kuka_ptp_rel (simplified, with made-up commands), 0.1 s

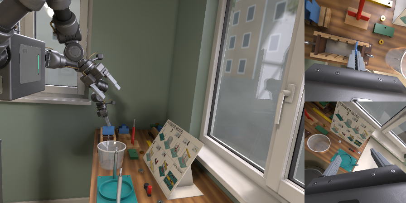R joints 132 24 -122 140 -59 -29 -37, 511 -157 463, 69 16 -70, 65 -58 50, 90. L joints 83 55 -116 116 -50 -38 -31, 488 360 163, 40 4 -92, 12 -99 1, 3. Torso joints 875. Base. Camera 565 -1027 580, 15 97 -16, 99 -14 10

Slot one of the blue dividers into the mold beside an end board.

L: PTP_REL {A1 -0.29, A2 -0.09, A3 -0.01, A4 -0.29, A5 0.35, A6 -0.07, A7 -0.30}
L: GRIP(0.2)
